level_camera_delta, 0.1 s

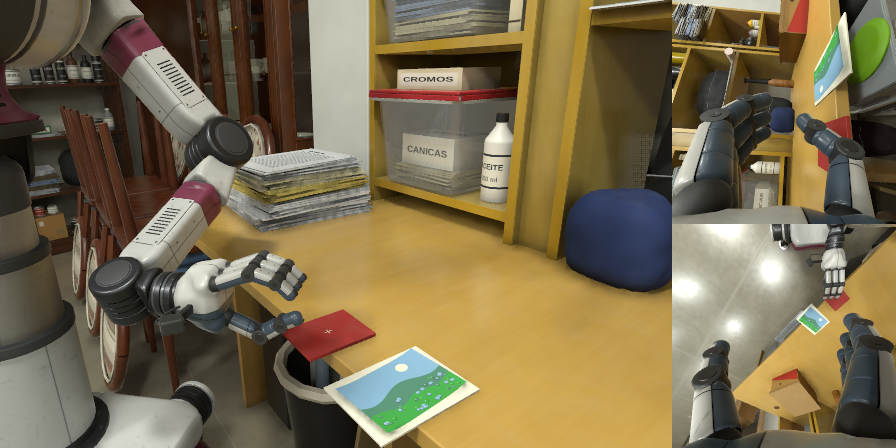R -119 -103 338, 0 100 0, 19 0 98, 126, tips 0 -75 145, 23 74 147, 0 74 147, -23 74 147. L -66 274 513, 98 0 -18, 0 100 0, 28, tips 0 24 145, 23 -22 147, 0 -22 146, -23 -22 147. Camera 362, -1 32 95, 100 2 0

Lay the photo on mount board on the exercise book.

R500500500 L505538468499500501500t500500500i500500500m500500500r500500500
